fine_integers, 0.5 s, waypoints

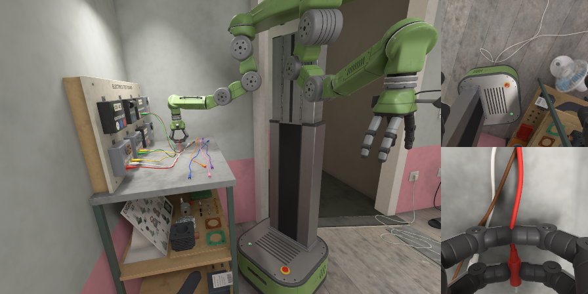R 334 -531 886, 0 0 -100, 91 -41 0, 0, tips 18 -7 130, 18 4 130, -18 10 129, -18 -11 129. L 240 478 1019, 0 0 -100, 99 -14 0, 126, tips 18 74 147, 18 -74 147, -18 -74 147, -18 74 147. Base. Camera 876 598 1199, -58 -76 -28, -78 62 -7
33393,-53114,88643,26388,16987,-37,0,1833,-692,12952,1842,360,12963,-1842,1029,12899,-1842,-1076,12879,23999,47811,101949,23718,20555,-61,12610,1842,7400,14658,1842,-7405,14655,-1842,-7405,14655,-1842,7408,14654,0,0,0

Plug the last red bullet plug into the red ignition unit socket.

33378,-53074,88823,26425,17011,-37,0,1841,1051,11614,1842,-2248,10764,-1842,-1522,10973,-1842,1537,10960,24018,47784,101948,23706,20544,-73,12610,1842,7401,14657,1842,-7408,14653,-1842,-7408,14653,-1842,7408,14653,6,-4,0
